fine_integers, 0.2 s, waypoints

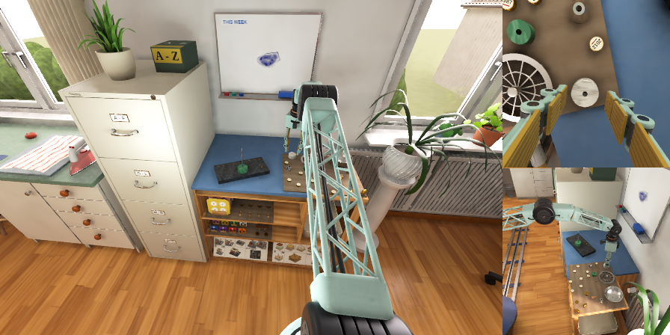R 880 -678 66, 0 0 -100, 87 50 0, 64. Base. Camera 53 164 817, 67 -42 -62, -54 -84 0
87986,-67813,6638,15691,27212,50,6422,0,0,0

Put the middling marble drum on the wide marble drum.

87721,-67761,5741,15690,27209,55,6421,-7,2,-1
